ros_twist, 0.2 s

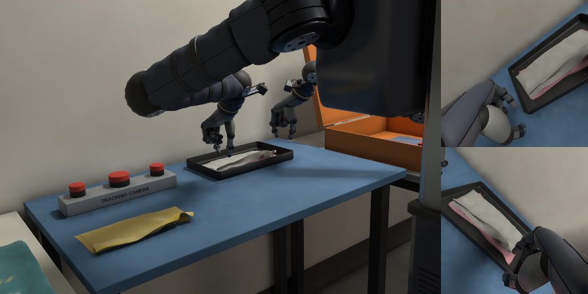R 540 -152 99, 0 1 -100, 98 22 0, 23, tips 15 20 124, 15 73 125, 6 44 74, -10 40 66, -21 39 60. L 527 85 95, -6 0 -100, -99 -10 6, 19, tips 15 -23 125, 15 -71 125, 6 -44 75, -10 -40 66, -21 -39 60. Base. Camera -507 734 441, 82 -51 -26, -54 -84 -6

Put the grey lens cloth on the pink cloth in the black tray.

right_twist: {linear: {x: 0.180, y: 0.000, z: -0.056}, angular: {x: -0.01, y: 0.00, z: 0.04}}
right_gripper: {position: 0.023}
right_thumb: {thumb_x: 0.000, thumb_y: 0.000, thumb_z: 0.000}
right_index: {index_x: 0.000, index_y: 0.000, index_z: 0.000}
right_middle: {middle_x: 0.000, middle_y: 0.000, middle_z: 0.000}
right_ring: {ring_x: 0.000, ring_y: 0.000, ring_z: 0.000}
right_little: {little_x: 0.000, little_y: 0.000, little_z: 0.000}
left_twist: {linear: {x: 0.162, y: -0.102, z: -0.064}, angular: {x: -0.04, y: 0.06, z: 0.08}}
left_gripper: {position: 0.019}
left_thumb: {thumb_x: 0.000, thumb_y: 0.000, thumb_z: 0.000}
left_index: {index_x: 0.000, index_y: 0.000, index_z: 0.000}
left_middle: {middle_x: 0.000, middle_y: 0.000, middle_z: 0.000}
left_ring: {ring_x: 0.000, ring_y: 0.000, ring_z: 0.000}
left_little: {little_x: 0.000, little_y: 0.000, little_z: 0.000}
cmd_vel: {linear: {x: 0.000, y: 0.000}, angular: {z: 0.00}}
